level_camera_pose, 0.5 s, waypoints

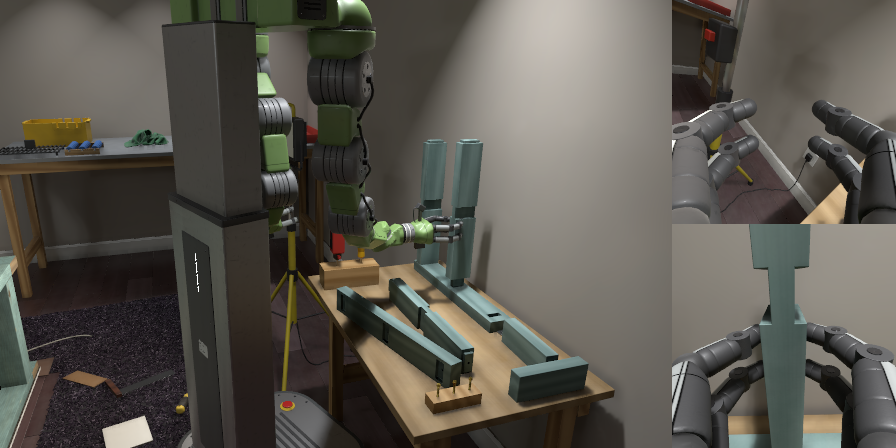R 370 508 1512, 95 -2 31, 31 0 -95, 28, tips 18 -22 146, 18 22 146, -18 22 146, -18 -22 146. L -172 531 1690, 42 6 90, 86 -33 -38, 46, tips 18 31 147, 18 -31 146, -18 -31 146, -18 31 147. Base. Camera 743, 0 31 95, 100 -1 0
R593627628595498531531500405028t500500500i500500500m500500500r500500500 L457633672542506590586467462046t500500500i500500500m500500500r500500500 B500500500

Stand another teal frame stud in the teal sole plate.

R592627628595498531531500405013t500527487i500460478m500460478r500540478
